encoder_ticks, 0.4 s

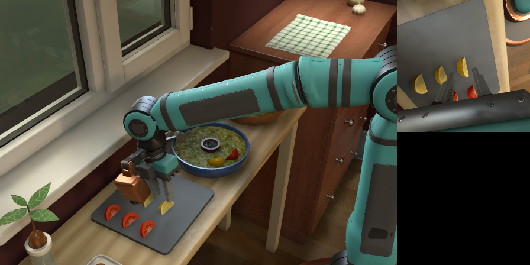R joints -28 -1 114 3 76 -71, 517 253 57, -17 -2 -98, -98 -12 18, 35. Camera -127 819 885, 54 -59 -60, -73 -68 0
1734,2036,3351,2087,2913,1243,35

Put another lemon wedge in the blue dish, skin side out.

1735,2038,3356,2089,2905,1241,35
